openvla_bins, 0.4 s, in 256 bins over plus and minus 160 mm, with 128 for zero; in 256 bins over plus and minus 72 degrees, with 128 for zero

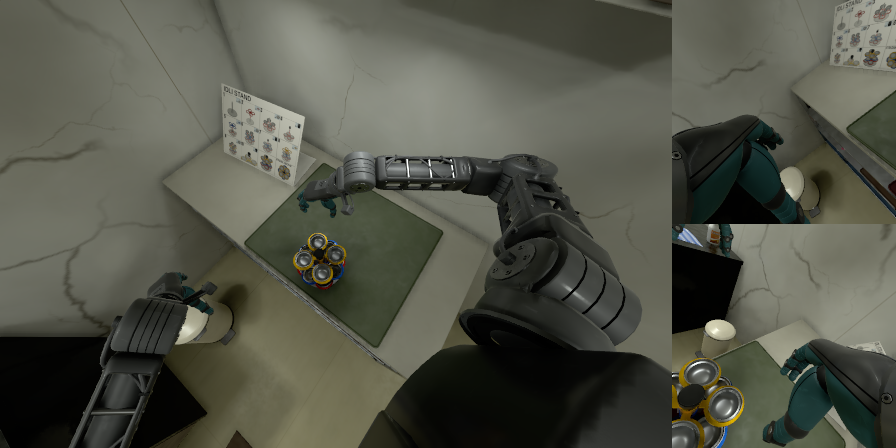R -52 -40 683, 0 46 89, -96 -26 14, 70, tips 15 4 124, 23 89 125, 6 89 125, -10 40 66. L -346 172 548, 0 45 89, 76 57 -29, 96, tips 15 12 123, 21 -106 124, 4 -106 125, -13 -107 122. Base. Camera 1673, 0 -45 -89

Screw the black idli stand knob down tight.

128 127 129 128 128 128 187 128 128 128 128 128 128 128 128 128 128 128 128 128 128 128 128 128 128 255 128 128 128 128 128 128 128 128 128 128 128 128 128 128 128
